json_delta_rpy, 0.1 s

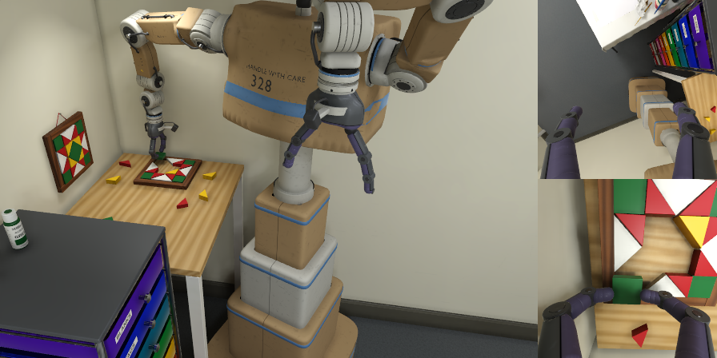R -43 -616 42, 0 0 -100, 93 38 0, 33, tips 0 -25 130, 0 24 131. L 410 257 480, 0 0 -100, 0 -100 0, 126, tips 0 75 146, 0 -74 147. Base. Camera 983 475 840, -74 -42 -53, -51 86 3

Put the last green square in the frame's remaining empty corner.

{"right": {"position": {"x": 0.6, "y": 0.4, "z": -1.5}, "grip": 0.14}}
